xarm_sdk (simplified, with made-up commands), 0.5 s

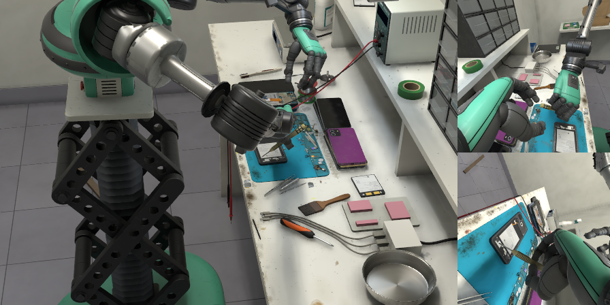R 393 -8 834, 48 24 -84, -23 96 15, 0, tips 17 35 106, 19 55 108, 7 45 63, -10 43 56, -22 42 51. L 427 68 959, -35 -35 -87, -53 84 -12, 36, tips 15 -20 124, 24 -71 125, 7 -72 125, -10 -40 67, -21 -39 60. Base. Camera 75 -1509 1888, 9 81 -58, 99 -12 -1
right.set_servo_cartesian([393.3, -7.9, 833.7, 170.2, 31.2, -171.7])
right.set_gripper_position(0)
right.move_thumb(17.4, 34.7, 106.1)
right.move_index(18.7, 54.7, 108.0)
right.move_middle(6.7, 44.8, 62.9)
right.move_ring(-10.0, 43.1, 56.0)
right.move_little(-21.7, 41.5, 51.4)
left.set_servo_cartesian([426.6, 67.8, 959.4, -172.0, -28.7, -151.6])
left.set_gripper_position(319)
left.move_thumb(15.2, -20.4, 124.3)
left.move_index(23.8, -71.3, 125.4)
left.move_middle(6.5, -71.6, 125.3)
left.move_ring(-9.7, -39.7, 66.7)
left.move_little(-20.9, -38.6, 59.9)
base.move(0.0, 0.0, 0.0)

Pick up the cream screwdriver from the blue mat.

right.set_servo_cartesian([395.9, 16.2, 852.8, 172.0, 50.8, -151.9])
right.set_gripper_position(2)
right.move_thumb(18.2, 39.8, 103.5)
right.move_index(19.8, 49.1, 105.2)
right.move_middle(6.6, 44.3, 63.5)
right.move_ring(-10.4, 42.6, 56.1)
right.move_little(-21.0, 41.0, 51.8)
left.set_servo_cartesian([420.9, 61.2, 943.1, -171.8, -28.4, -151.4])
left.set_gripper_position(295)
left.move_thumb(15.3, -22.6, 124.5)
left.move_index(23.3, -70.7, 125.9)
left.move_middle(6.4, -71.2, 125.3)
left.move_ring(-9.8, -40.2, 65.6)
left.move_little(-21.1, -39.4, 59.9)
base.move(-0.2, 0.0, 0.0)
